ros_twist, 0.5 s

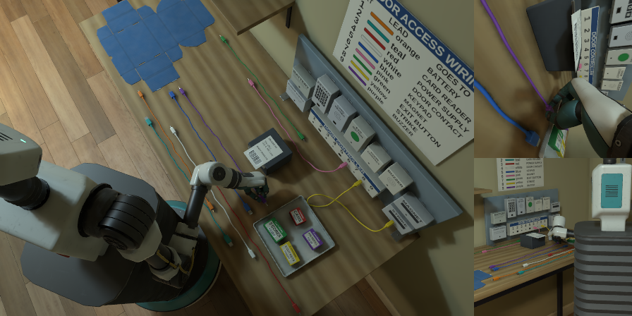R 273 -417 22, -37 -52 -77, 82 -57 -1, 0, tips 15 35 124, 16 57 125, 7 44 65, -10 41 57, -22 41 52. Base. Camera -32 -498 1216, 32 16 -93, 34 -94 -5

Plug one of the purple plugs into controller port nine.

twist: {linear: {x: -0.006, y: -0.014, z: 0.180}, angular: {x: 0.00, y: 0.00, z: 0.00}}
gripper: {position: 0.000}
thumb: {thumb_x: -0.002, thumb_y: -0.028, thumb_z: 0.014}
index: {index_x: -0.005, index_y: 0.026, index_z: 0.018}
middle: {middle_x: 0.000, middle_y: 0.002, middle_z: -0.002}
ring: {ring_x: -0.001, ring_y: 0.005, ring_z: -0.003}
little: {little_x: -0.001, little_y: 0.002, little_z: -0.003}
cmd_vel: {linear: {x: 0.000, y: 0.000}, angular: {z: 0.000}}
